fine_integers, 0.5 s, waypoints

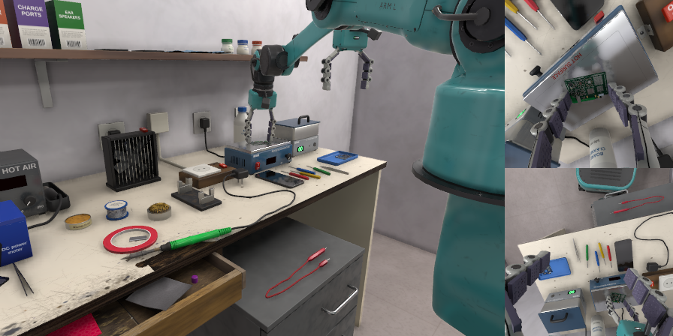R 574 -103 273, 0 0 -100, 14 99 0, 116. L 822 36 99, 17 -3 -98, 18 98 0, 64. Camera -146 590 347, 84 -46 -31, -48 -88 1
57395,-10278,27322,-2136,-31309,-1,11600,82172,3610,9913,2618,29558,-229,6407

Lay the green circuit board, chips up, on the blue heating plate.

57393,-10297,27319,-2135,-31309,16,11600,82133,3704,9844,2621,29556,-232,7907
